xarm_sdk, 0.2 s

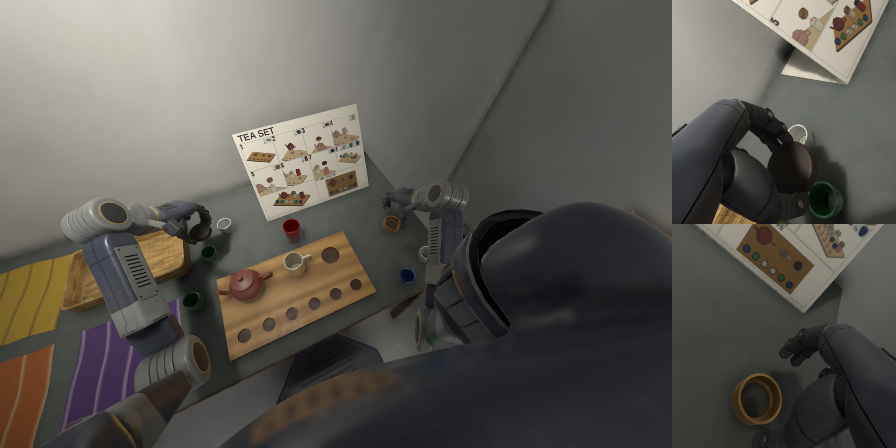R 409 -392 72, 0 0 -100, 100 0 0, 79, tips 15 1 125, 24 94 125, 6 94 125, -10 40 66, -21 39 59. L 558 176 143, 0 0 -100, -82 57 0, 48, tips 16 -15 124, 24 -78 125, 7 -78 125, -10 -43 56, -22 -42 51. Base. Head -25 56. Camera 96 -30 674, 50 -23 -83, -42 -91 0
right.set_servo_cartesian([409.3, -391.8, 72.3, -179.7, 0.2, 90.1])
right.set_gripper_position(697)
right.move_thumb(15.3, 0.6, 124.6)
right.move_index(23.8, 94.3, 125.3)
right.move_middle(6.1, 94.3, 125.0)
right.move_ring(-9.8, 40.2, 65.5)
right.move_little(-21.5, 39.2, 59.1)
left.set_servo_cartesian([558.4, 176.4, 143.4, -179.9, 0.3, -125.0])
left.set_gripper_position(423)
left.move_thumb(15.7, -15.1, 124.3)
left.move_index(23.8, -78.2, 125.3)
left.move_middle(6.6, -77.5, 125.2)
left.move_ring(-10.0, -43.3, 55.8)
left.move_little(-22.1, -41.9, 51.1)
base.move(0.0, 0.0, 0.0)
head.move(-24.9, 56.2)

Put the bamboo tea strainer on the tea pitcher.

right.set_servo_cartesian([409.8, -390.9, 55.6, -180.3, 0.0, 89.6])
right.set_gripper_position(632)
right.move_thumb(15.2, 3.3, 124.8)
right.move_index(23.9, 92.5, 125.8)
right.move_middle(6.1, 92.9, 125.5)
right.move_ring(-9.9, 40.1, 65.7)
right.move_little(-20.6, 38.8, 59.1)
left.set_servo_cartesian([558.4, 176.4, 143.6, -179.8, 0.3, -125.0])
left.set_gripper_position(293)
left.move_thumb(16.5, -33.0, 121.4)
left.move_index(22.7, -68.8, 123.7)
left.move_middle(6.5, -68.2, 122.4)
left.move_ring(-10.2, -43.5, 55.6)
left.move_little(-21.7, -42.0, 51.2)
